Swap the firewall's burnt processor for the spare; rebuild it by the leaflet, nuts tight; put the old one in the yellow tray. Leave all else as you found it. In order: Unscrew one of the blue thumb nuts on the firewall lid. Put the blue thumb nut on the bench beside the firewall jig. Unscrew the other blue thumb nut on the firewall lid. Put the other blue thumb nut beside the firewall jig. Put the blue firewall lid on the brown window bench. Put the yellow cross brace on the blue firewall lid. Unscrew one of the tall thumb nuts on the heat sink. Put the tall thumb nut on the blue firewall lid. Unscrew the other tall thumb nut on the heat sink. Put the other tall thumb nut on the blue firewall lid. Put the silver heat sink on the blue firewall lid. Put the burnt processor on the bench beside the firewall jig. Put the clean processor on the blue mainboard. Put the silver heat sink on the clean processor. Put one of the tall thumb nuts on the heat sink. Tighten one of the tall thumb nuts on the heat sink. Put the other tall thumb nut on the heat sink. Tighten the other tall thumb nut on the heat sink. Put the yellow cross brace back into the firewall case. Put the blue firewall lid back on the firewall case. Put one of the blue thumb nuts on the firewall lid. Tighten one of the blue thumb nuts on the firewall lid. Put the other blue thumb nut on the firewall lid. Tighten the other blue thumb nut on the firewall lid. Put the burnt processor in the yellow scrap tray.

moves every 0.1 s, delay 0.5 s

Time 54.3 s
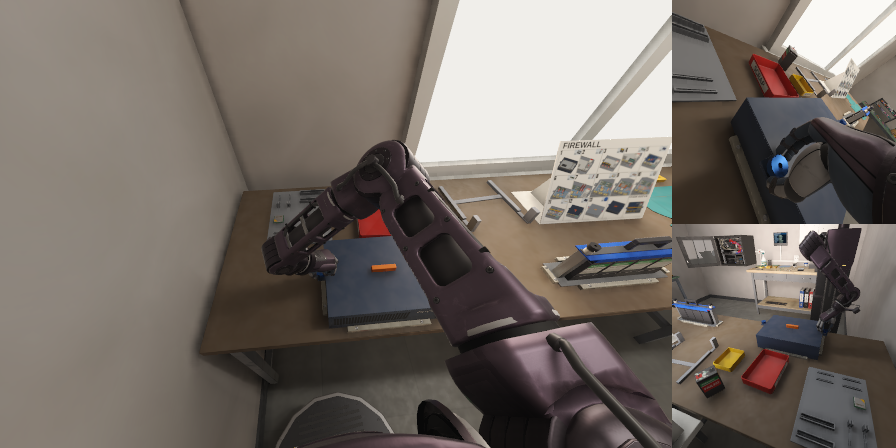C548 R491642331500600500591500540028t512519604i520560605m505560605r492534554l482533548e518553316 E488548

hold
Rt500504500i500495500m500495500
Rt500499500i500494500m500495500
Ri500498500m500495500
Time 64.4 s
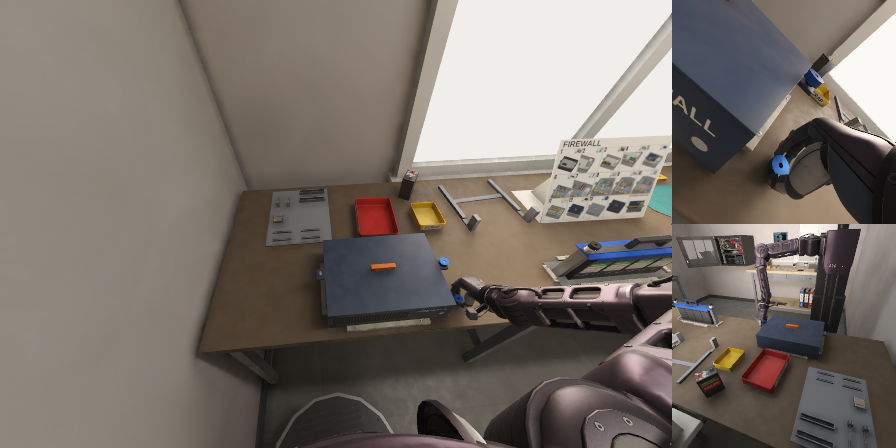C548 R591663321500600500491500600018t512523604i520554605m505553605r491536547l482535543e611562269 E488548

Ri500506500r500497504
Rr500499505l501499504
hold
Rr500501503l501500503
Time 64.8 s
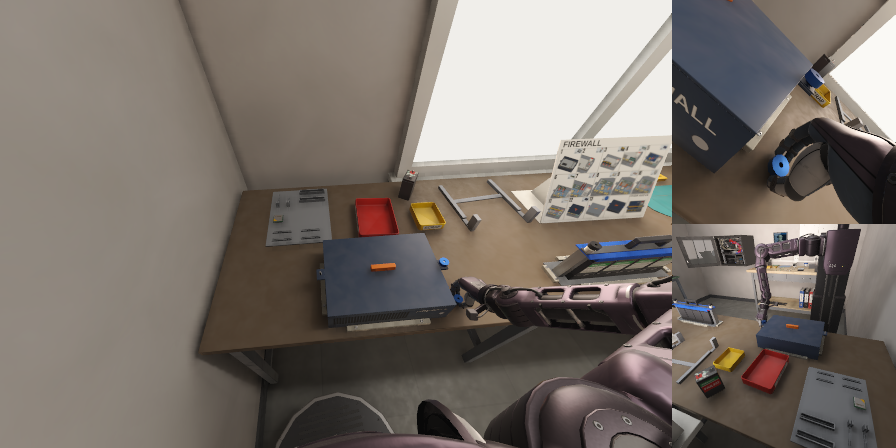C548 R591664321500600500490500600026t512519604i520558605m505557605r491536547l482535543e611562269 E488548

Rr500500502
R499498500l500500501
hold
Rt500501500
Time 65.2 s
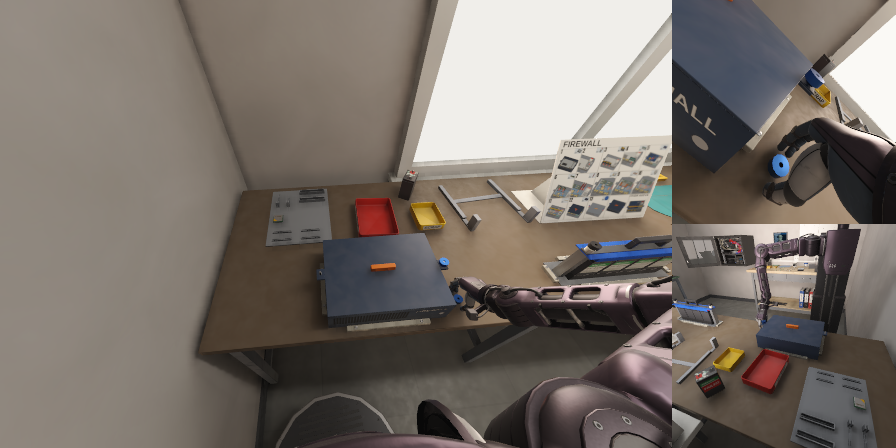C548 R591664321500600500490500600042t513512604i520567605m505567605r491533553l482533548e611562269 E488548

hold
hold
R499488500t500497500i500503500m500503500
R499475500
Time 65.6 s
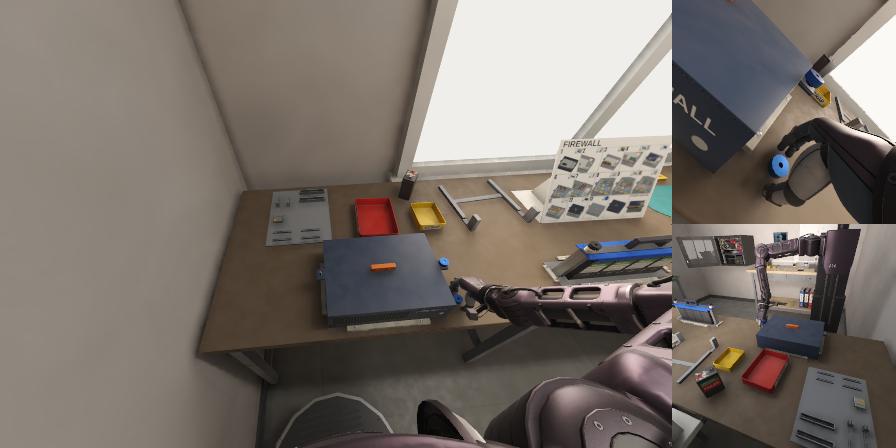C548 R591663321500600500490500600043t513511604i520567605m505567605r492534555l482533550e611562269 E488548

R498462500e512491464
R498454500
R498448501500504500500
R496447503500511500500
R493459507499520500500
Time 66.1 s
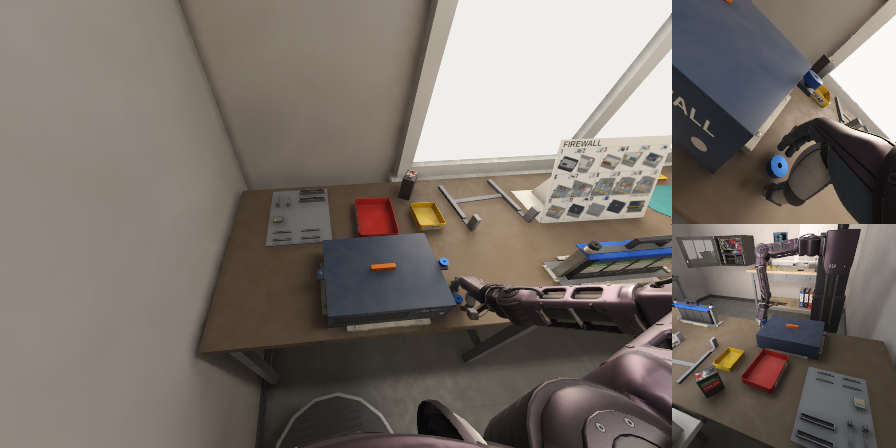C548 R591660321500600500490500600045t513511604i520568605m505568605r492534555l482533550e613560264 E488548

R491477510499529500500
R491490513500535500500
R491495515500537499500
R490498514500536499500
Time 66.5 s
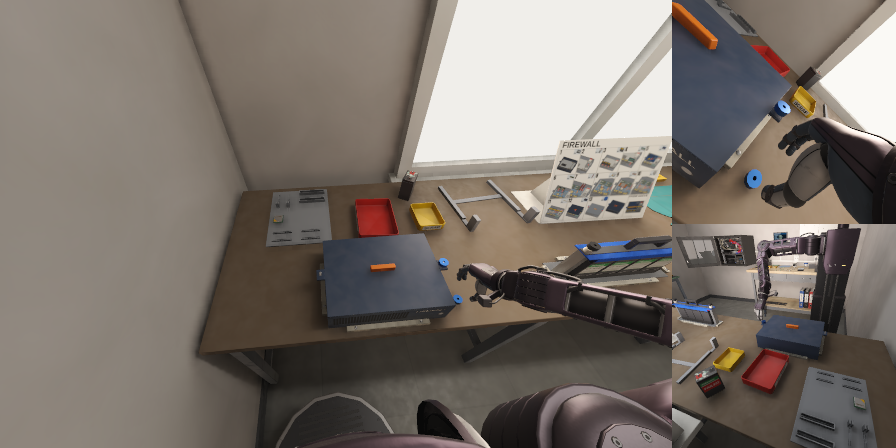C548 R590641322500600501495499600048t513509604i520569605m505570605r492534555l482533550e616557249 E488548

R490500513500536499500e486503544
R492500510500530499500e487505536
R493500507500521500500e490504525
R494500505500516500500e491498522
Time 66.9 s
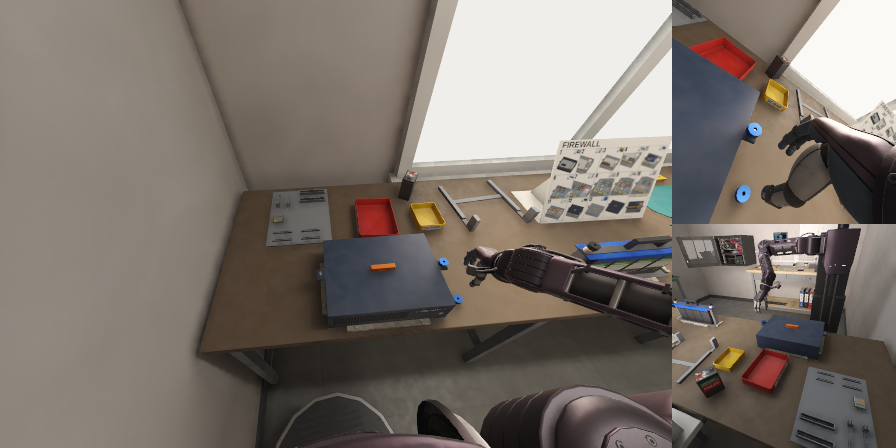C548 R587632326499600500538500593048t513509604i520569605m505570605r492534555l482533550e615558257 E488548

R495500504500514500500
R496499505500514499500
R495500507500519500500
R494499510500528499500e469470543
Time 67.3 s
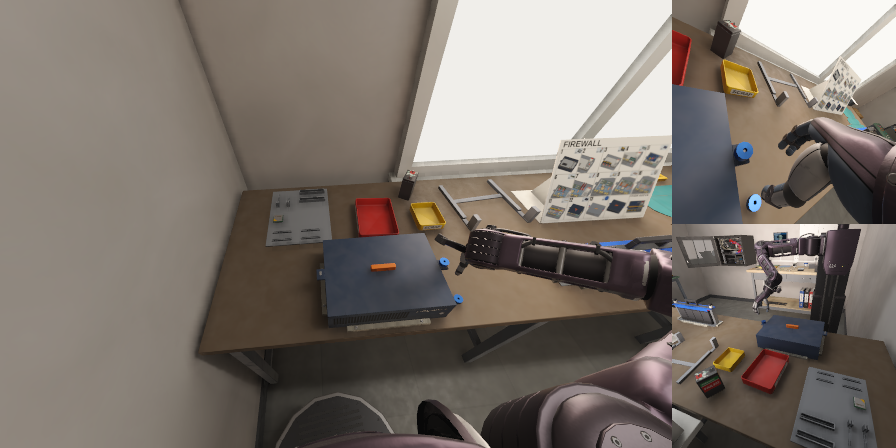C548 R584631330500600500575500566048t513509604i520569605m505570605r492534555l482533550e610558272 E488548

R492502511499533499500e461476546
R492503513500534499500e462484539
R492508509500527500500e474499525
R494513505500518500500e482508517
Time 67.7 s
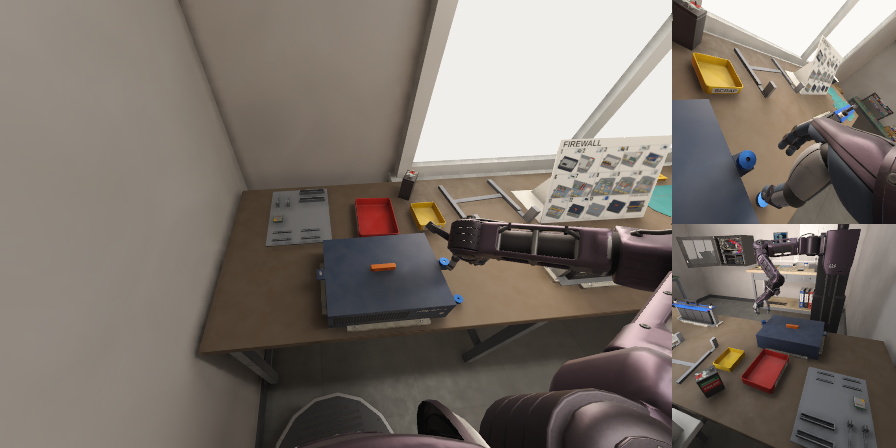C548 R582631333500600500588500548048t513509604i520569605m505570605r492534555l482533550e604553284 E488548

R497512501500510500500e489508510
R499506500
hold
hold
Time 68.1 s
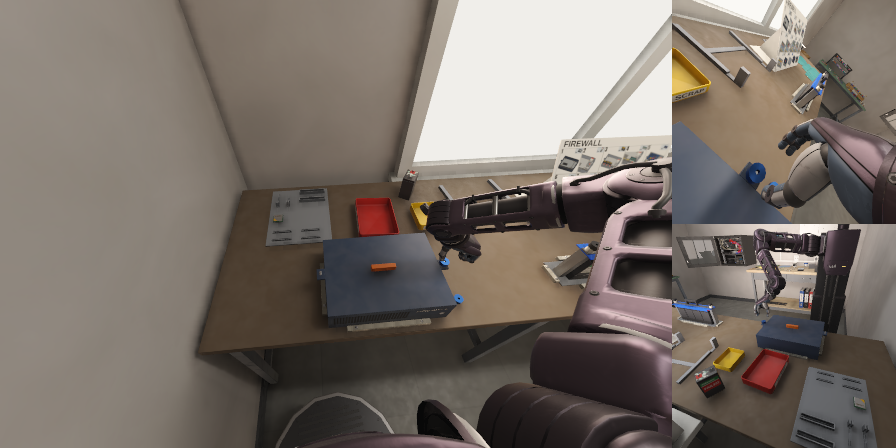C549 R580632337500600500600500504048t513509604i520569605m505570605r492534555l482533550e590546299 E488548

hold
hold
R499501499t500506500i500495500m500495500
R498503499500501500500
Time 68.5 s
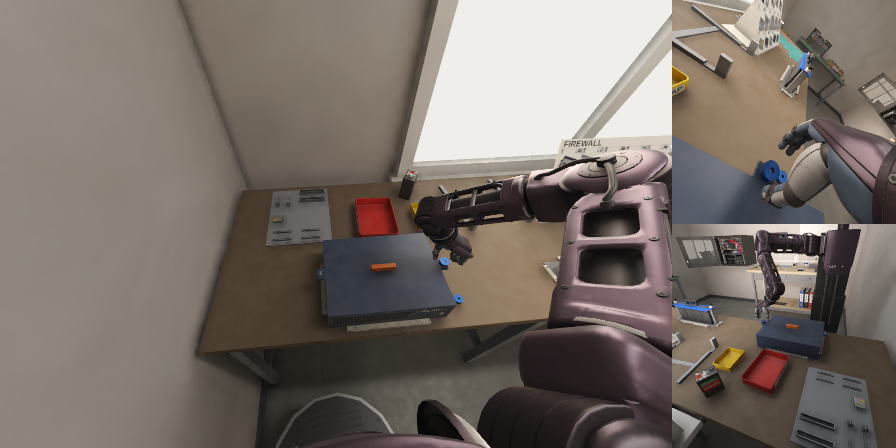C548 R579637339500600500600500491048t513509604i520569605m505570605r492534555l482533550e587548302 E488548

R498506499500507500500t500506500i500495500
R499509499500514500500t500504500i500495500m500496500
R499509499500518500500t500504500i500495500m500496500
R499508499500518500500i500495500m500496500
R500504499500518500500t500503500i500495500m500496500e492506506
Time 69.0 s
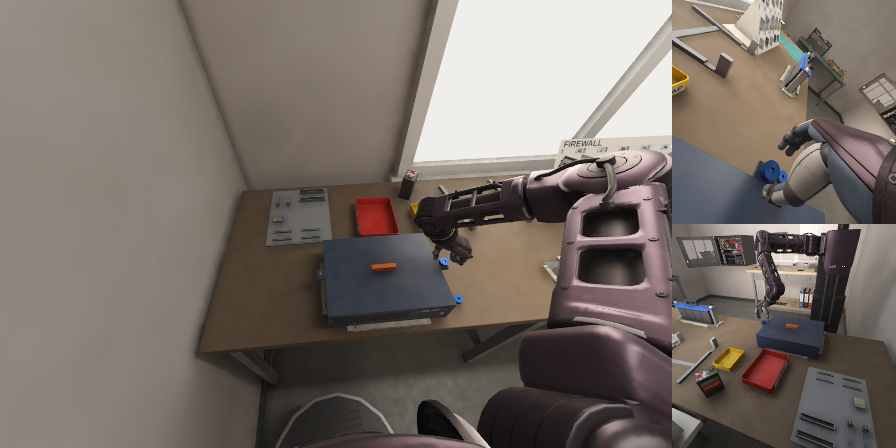C548 R579637338500600500600500491040t513513604i520566605m505566605r492534555l482533550e587549302 E488548

R499501500501517500500t500503500i500495500m500496500e490499506
R499499500501511500500t500503500i500495500m501496500
R499499499t500503500i500495500m501496500
Rt500504500i500500499m500496500
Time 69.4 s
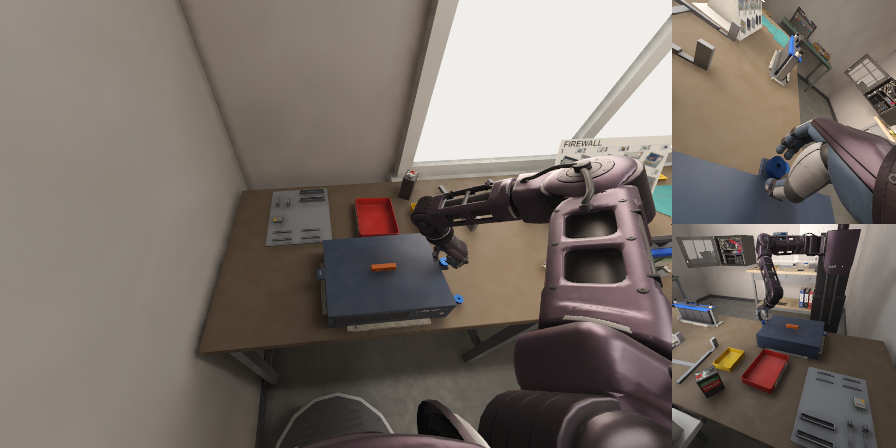C548 R579641338500600500595500468030t513518604i520560605m505561605r492534555l482533550e584553305 E488548

Ri499500499m500495500
Ri499496499m500499499
R499499499500496500500t501511497i499491498m500496498r500500498l500500499
R499499499500477500500t501516495i499489498m499493497l501500498
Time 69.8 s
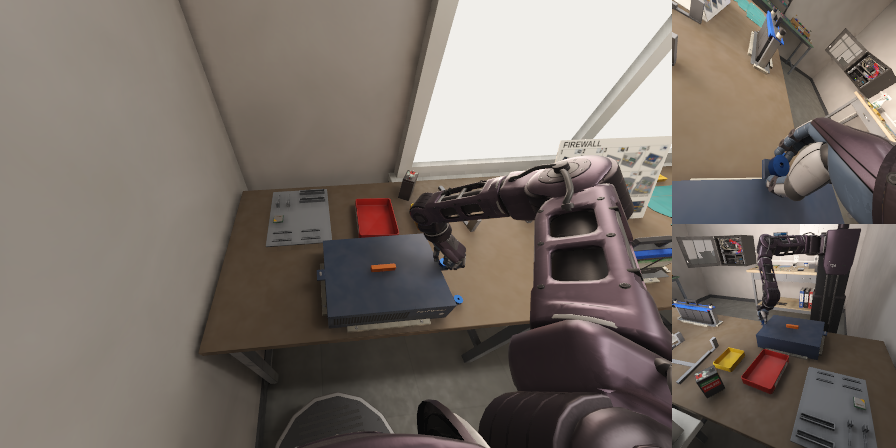C548 R579642338500600500588500453022t513521604i520555606m506557605r492534555l482533550e581553306 E488548

R499499500500458500500r500500497
R499499499500448500500i498489497m500493497l501500498
R499499499500446500500t501517494i498488496m500492497r500500498l500500498e529498477
R499500499500447500500t501520494i498488496m500491497r500500498l500500498e538510467
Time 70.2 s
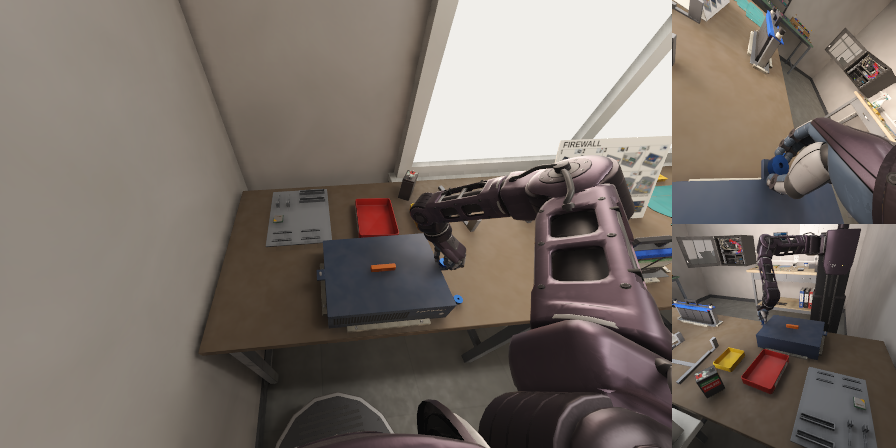C548 R579642338500600500589500455020t513523604i520555605m506555605r492534555l482533550e582553306 E488548

R499500499500447500500t501521492i498487495m500490496r500500498l500500498
R499499499500447500500r500500498
R498500499500446501500r500500498l500501498
R499499499501446501500t501521492r500501498
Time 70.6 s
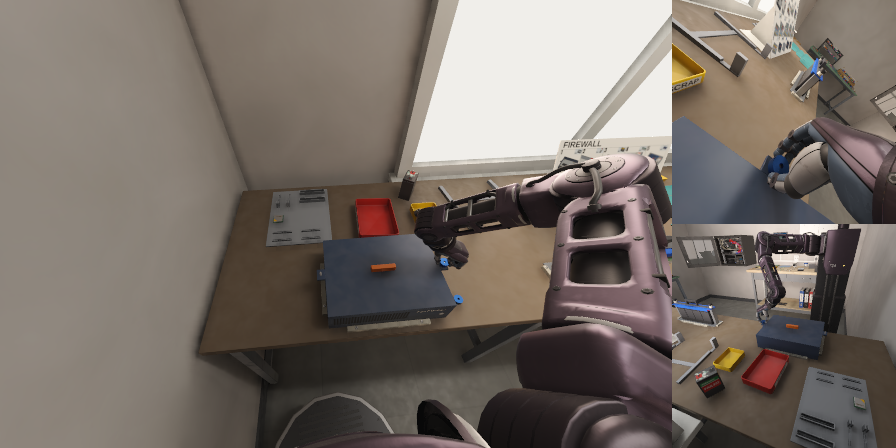C548 R579642338500600500598500522017t513524604i520554606m505554605r492534552l482533547e590550300 E488548

R500499499501448500500
R500499499501455500500
R500499499500462500500
R500499499500466500500
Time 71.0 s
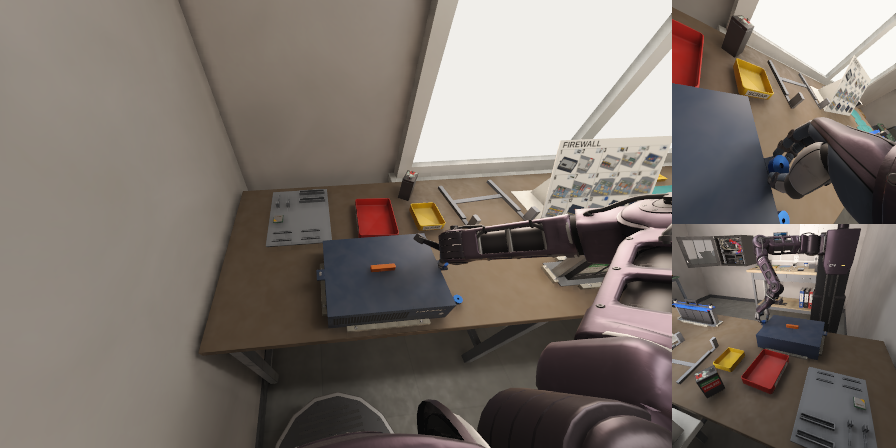C548 R578642339500600499554501584016t513524604i521553605m505554605r492533549l482533545e603553285 E488548

R500499500500477500500r500501499l500501499
hold
R499499500
hold
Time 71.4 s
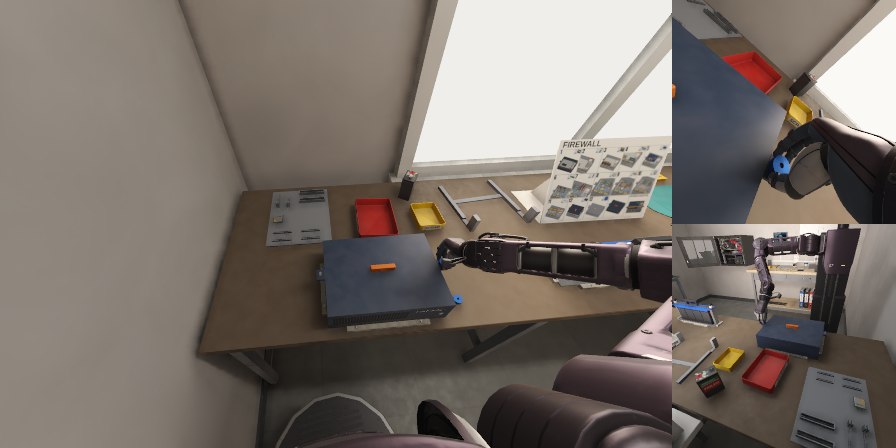C548 R578642338500600500490500600016t513524604i521553605m505554605r492534548l482534544e610556272 E488548

Rt501518494i497489497m500491497r500501500
Rt500508498i499495499m500496499
Rt500499500i500501500m500501500r500499500
Rt500497500i500502500m500503500r500499500
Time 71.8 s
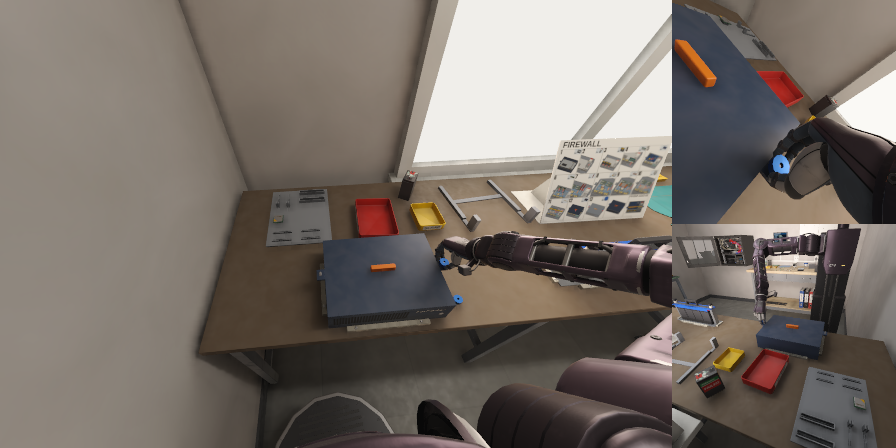C548 R579642338500600500471500596017t513524604i521553605m505554605r492535547l482535543e611556271 E488548

R499500500500501500500t500496500i500504500m500504500
R499500499500513500500
R499500499500528500500t500499500i500503500
R499500499500538500500i499502500r500500502l500499501
R499499500501546500500r500499505l500498504
R498499501500552500500t500499500m501501500r500499504l500499503
R498500501500556499500e483513529
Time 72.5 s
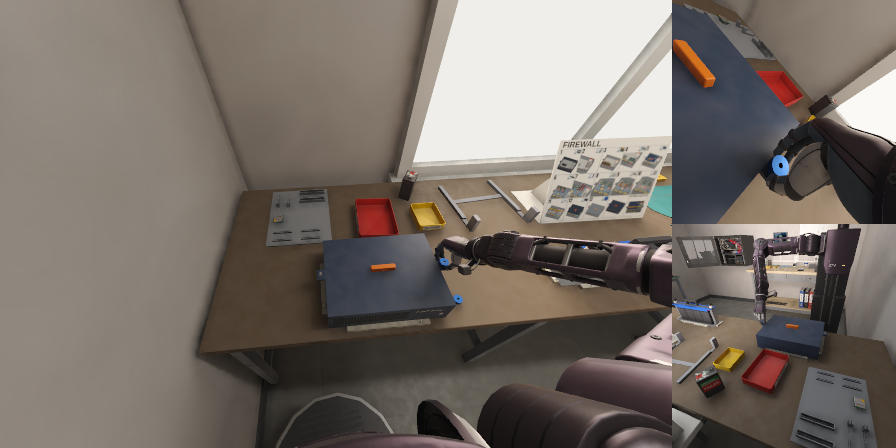C548 R579642339500600500473500596024t513520604i522557606m505558605r492535547l482535543e611556271 E488548

R499500500500557499500r500500502l500500501
R499501498499554500500e476507534
R498500499499552500500r500500503l501499504e468489542
R498499499499552499500i499501500
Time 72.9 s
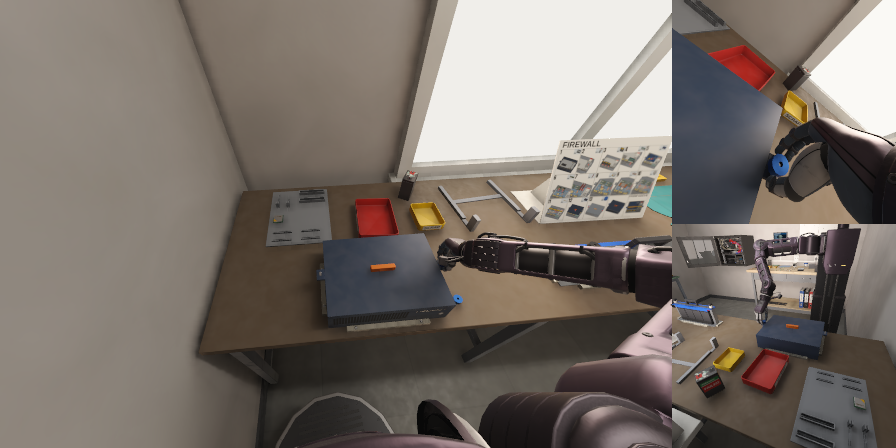C548 R579642339500600500531500595027t513520604i521559606m505559605r492534551l482533545e608558278 E488548

R500498500500555499500
R500498500500557499500e462484533
R500498500500557500500e466490527
R499498500500543500500e476495517
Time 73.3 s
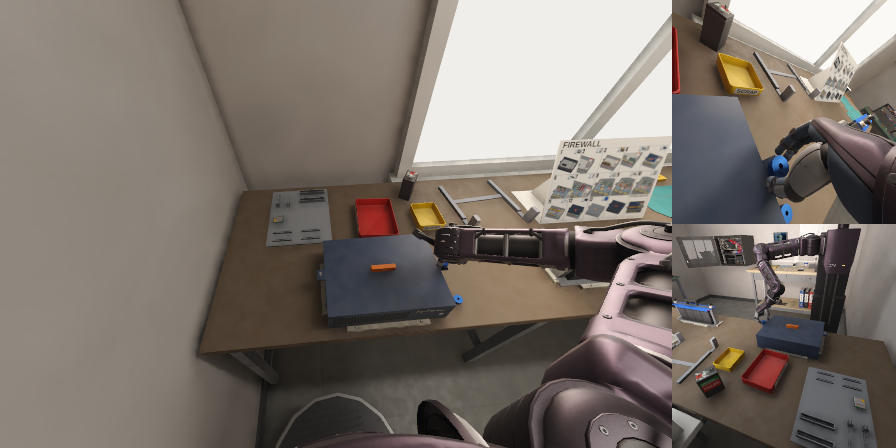C548 R578642338499600500589501545028t513519604i521559606m506560605r492534553l482533547e598560292 E488548

R498499500500521500500
R499499499
hold
hold
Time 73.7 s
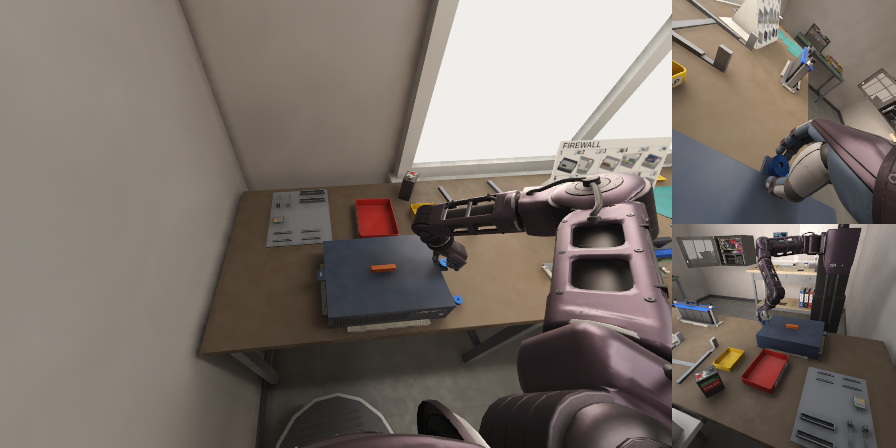C548 R579643338501600500595500468028t513519604i520560606m506560605r492534555l482532550e583554306 E488548

hold
hold
hold
R500499498
